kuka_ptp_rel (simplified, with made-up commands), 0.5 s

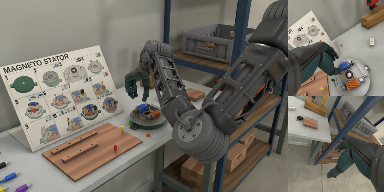R joints 82 30 -107 131 35 -89 107, 384 -30 109, 0 0 -100, 100 0 0, 86, tips 15 -4 125, 24 97 125, 6 98 125, -10 40 66. L joints -15 40 21 119 28 -78 37, 446 493 99, 4 -7 -100, -84 -54 0, 34, tips 15 -22 124, 23 -72 125, 6 -71 125, -10 -40 66. Torso joints 407. Base. Camera -473 733 529, 88 -25 -41, -27 -96 1

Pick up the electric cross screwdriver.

R: GRIP(86.2)
L: PTP_REL {A1 -0.04, A2 0.01, A3 0.07, A4 -0.01, A5 0.05, A6 0.01, A7 -0.04}
L: GRIP(90.9)
L: SET_thumb({thumb_x -0.5, thumb_y 32.3, thumb_z -0.9})
L: SET_index({index_x -1.7, index_y -32.2, index_z -0.6})
L: SET_middle({middle_x -1.9, middle_y -28.5, middle_z 1.4})
L: SET_ring({ring_x -2.9, ring_y -32.3, ring_z 55.0})
